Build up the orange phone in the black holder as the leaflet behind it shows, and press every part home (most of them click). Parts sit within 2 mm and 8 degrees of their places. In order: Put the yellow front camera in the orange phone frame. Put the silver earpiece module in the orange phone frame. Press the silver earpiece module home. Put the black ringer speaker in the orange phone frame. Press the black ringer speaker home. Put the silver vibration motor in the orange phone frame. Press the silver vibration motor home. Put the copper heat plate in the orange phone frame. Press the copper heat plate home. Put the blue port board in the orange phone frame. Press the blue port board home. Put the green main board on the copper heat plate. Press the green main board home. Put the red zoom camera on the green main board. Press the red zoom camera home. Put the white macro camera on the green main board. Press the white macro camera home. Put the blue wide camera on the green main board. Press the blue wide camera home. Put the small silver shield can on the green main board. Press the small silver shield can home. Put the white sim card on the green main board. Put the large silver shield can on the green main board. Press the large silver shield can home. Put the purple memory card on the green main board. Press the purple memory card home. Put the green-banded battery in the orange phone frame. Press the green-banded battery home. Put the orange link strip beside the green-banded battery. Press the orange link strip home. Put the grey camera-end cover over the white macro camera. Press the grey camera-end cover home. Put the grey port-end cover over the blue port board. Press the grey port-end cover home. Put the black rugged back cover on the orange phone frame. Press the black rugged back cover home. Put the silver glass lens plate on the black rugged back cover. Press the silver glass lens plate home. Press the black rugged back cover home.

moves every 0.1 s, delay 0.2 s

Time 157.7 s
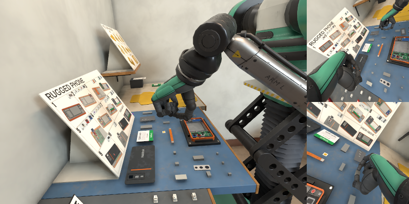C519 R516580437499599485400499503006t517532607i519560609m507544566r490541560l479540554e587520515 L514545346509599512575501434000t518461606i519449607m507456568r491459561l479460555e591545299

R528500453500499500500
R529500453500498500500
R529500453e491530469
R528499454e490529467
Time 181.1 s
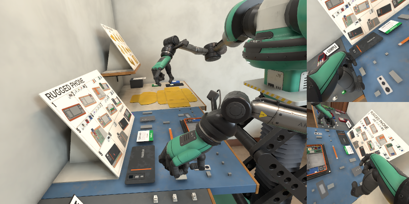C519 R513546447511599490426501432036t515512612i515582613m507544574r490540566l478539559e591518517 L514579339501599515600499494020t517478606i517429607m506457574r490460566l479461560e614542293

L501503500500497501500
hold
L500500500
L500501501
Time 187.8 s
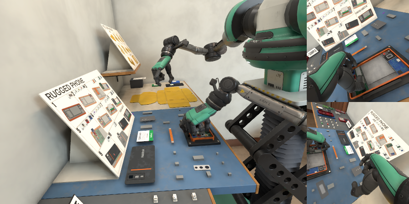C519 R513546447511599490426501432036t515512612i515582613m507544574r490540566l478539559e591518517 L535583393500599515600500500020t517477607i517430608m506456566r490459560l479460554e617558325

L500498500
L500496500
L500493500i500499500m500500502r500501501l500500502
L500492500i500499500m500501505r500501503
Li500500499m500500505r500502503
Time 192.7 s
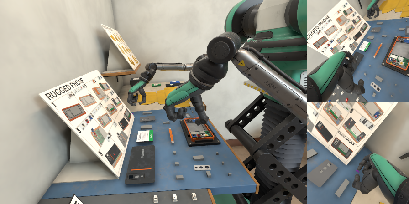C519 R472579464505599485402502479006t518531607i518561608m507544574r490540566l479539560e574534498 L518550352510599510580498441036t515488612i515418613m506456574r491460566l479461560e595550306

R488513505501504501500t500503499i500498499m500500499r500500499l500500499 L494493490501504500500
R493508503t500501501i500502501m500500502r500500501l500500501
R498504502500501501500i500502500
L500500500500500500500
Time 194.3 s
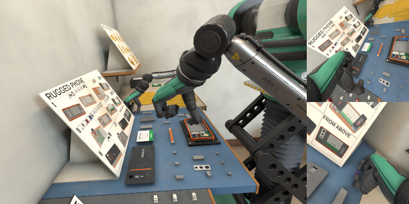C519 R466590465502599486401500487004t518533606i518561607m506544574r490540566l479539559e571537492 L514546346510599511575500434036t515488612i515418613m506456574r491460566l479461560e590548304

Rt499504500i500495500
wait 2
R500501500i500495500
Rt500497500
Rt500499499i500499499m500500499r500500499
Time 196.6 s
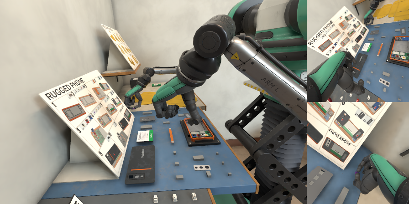C519 R472581460502599485401500487000t517535607i519555608m507544568r490541561l479540555e576537496 L514546347510599511575500434036t515488612i515418613m506456574r491460566l479461560e590548304

R542500459500502500500
R542500460
R541500459499502499500
R541499459499502499500
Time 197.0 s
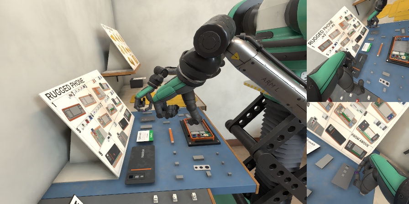C519 R488581445501599486400499490000t517535607i519555608m507544568r490541561l479540555e586541497 L514546346510599512575500434036t515488612i515418613m506456574r491460566l479461560e590548304

R541499459500502499500
R542500460
R542500459500502500500
R542500459
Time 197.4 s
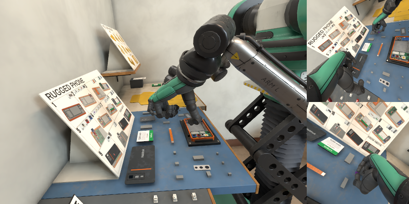C519 R506580429501599485400500493000t517535607i519555608m507544568r490541561l479540555e593546494 L514546346510599511575500434036t515488612i515418613m506456574r491460566l479461560e590548304

R541500459500502500500
R541500460500502499500
R541499460e512513477
R541499460500501499500e512511477
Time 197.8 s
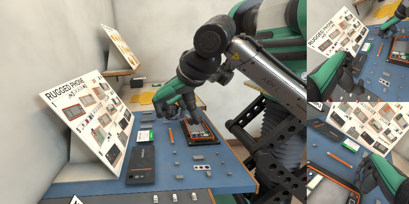C519 R523581413500599485400499495000t517535607i519555608m507544568r490541561l479540555e600552485 L514546346510599511575500434036t515488612i515418613m506456574r491460566l479461560e590548304

R537500463500501500500e512510476
R533500468500502500500e511509477
R526501475
R520501480
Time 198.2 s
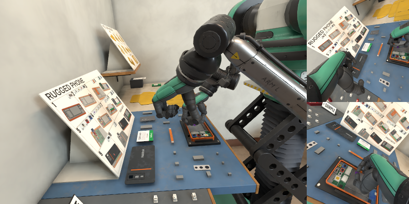C519 R540580398500599485400500498000t517535607i519555608m507544568r490541561l479540555e605556476 L514546346510599511575500434036t515488612i515418613m506456574r491460566l479461560e590548304

R513503486
R509504491
R505503496
hold
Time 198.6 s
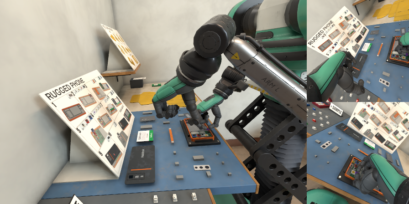C519 R547581391500599486400500499000t517535607i519555608m507544568r490541561l479540555e608557472 L514546346510599511575500434036t515488612i515418613m506456574r491460566l479461560e590548304

hold
hold
hold
R499503499500501500500
R498506498500502500500
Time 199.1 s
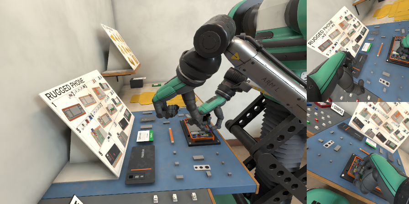C519 R548582390500599486400500498000t517535607i519555608m507544568r490541561l479540555e608557472 L514546346510599511575500434036t515488612i515418613m506456574r491460566l479461560e590548304

R499507498500502499500
R499506499500502499500
hold
R500501500
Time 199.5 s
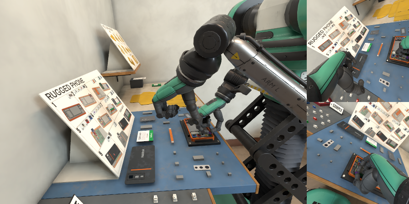C519 R548585389501599486400501501000t517535607i519555608m507544568r490541561l479540555e609558471 L514546346510599511575500434036t515488612i515418613m506456574r491460566l479461560e590548304

hold
hold
R500500500500500501500
hold
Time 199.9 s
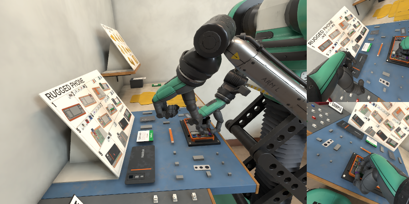C519 R548585389501599486400501502000t517535606i519555608m507544568r490541561l479540555e609558470 L514546346510599511575500434036t515488612i515418613m506456574r491460566l479461560e590548304

hold
R501500500
R501500500500499500500
hold
hold
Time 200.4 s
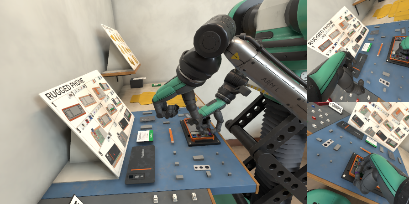C519 R548585389500599486400500501000t517535606i519555608m507544568r490541561l479540555e609558471 L514546346510599511575500434036t515488612i515418613m506456574r491460566l479461560e590548304

Ri500498499
Rt500501500i500499500
Rt500499500i500501500
Rt500498500i500502500
Rt500497500i500503500
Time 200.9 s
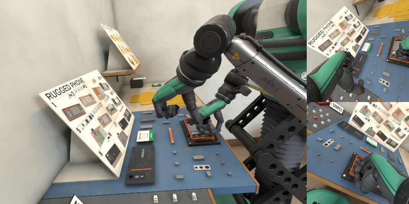C519 R548585389500599486400500501000t517535606i519555608m507544568r490541561l479540555e609558471 L514546346510599511575500434036t515488612i515418613m506456574r491460566l479461560e590548304

Rt500496501
Ri499502500
hold
Rt500498500i500501500
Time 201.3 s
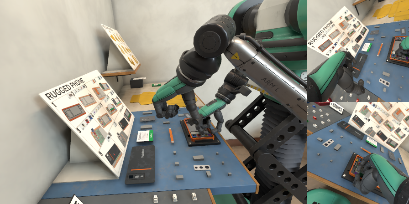C519 R548585389500599486400500501004t517532606i518558608m507544568r490541561l479540555e609558471 L514546346510599511575500434036t515488612i515418613m506456574r491460566l479461560e590548304

R500498500t500498500
R500496500
R500493500t500501500i500502499m500500501r500500501l500500501
R500492500t500503500m500500503r500500502l500500502
Rm500500504r500499503
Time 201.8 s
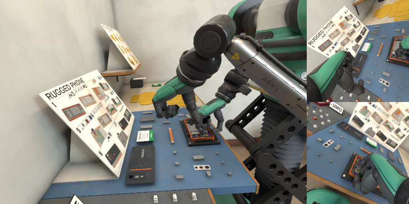C519 R548583389500599486400500501006t517531606i518559608m507544569r490541561l479540555e609558471 L514546346510599511575500434036t515488612i515418613m506456574r491460566l479461560e590548304

Rm500500504r500499503l500500502
R500499500r500500502
Rr500500502
R501499500t500496500i499503500m500500501l500499501
R508499499503500497500t500491501i499509500
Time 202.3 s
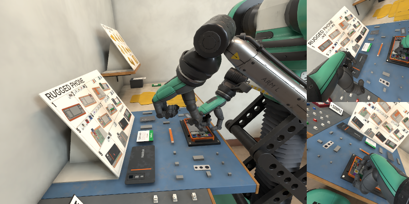C519 R548582389500599486400500501004t517533606i518561607m507543573r490540565l478540558e609558470 L514546346510599511575500434036t515488612i515418613m506456574r491460566l479461560e590548304

R516499498507500494500t499486500i498514500l501499501
R519498497508499492500t498485504i497516504
R518499497508499492500t498487505i498512505
R514501498507500493500
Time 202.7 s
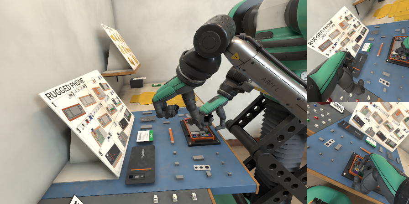C519 R552582389505600491400505501021t517522607i517572608m507543574r490540566l479539559e609559466 L514546347510599511575500434036t515488612i515418613m506456574r491460566l479461560e590548304

R509503498506500495500
R505502499
hold
R500500500500500499500
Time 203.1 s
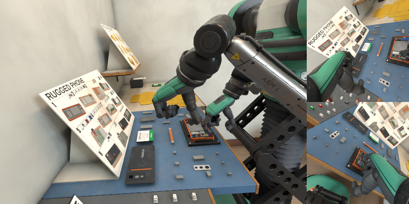C519 R558582389513599501401513501035t515512612i515581613m507543574r490540566l479539559e609560461 L514546346510599511575500434036t515488612i515418613m506456574r491460566l479461560e590548304

R500500500
hold
hold
hold
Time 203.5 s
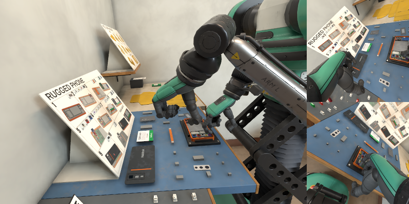C519 R558582389514599501401514501036t515512612i515581613m507543574r490540566l479539559e609560461 L514546346510599511575500434036t515488612i515418613m506456574r491460566l479461560e590548304

R500500500
R500501500
hold
R499501501
hold
R498501500
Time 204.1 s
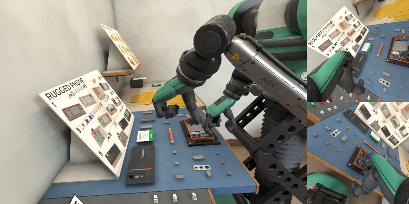C519 R558583389514599501401514501036t515512612i515581613m507543574r490540566l479539559e609560461 L514546346510599511575500434036t515488612i515418613m506456574r491460566l479461560e590548304

R498501500
R498501500
hold
R499501500
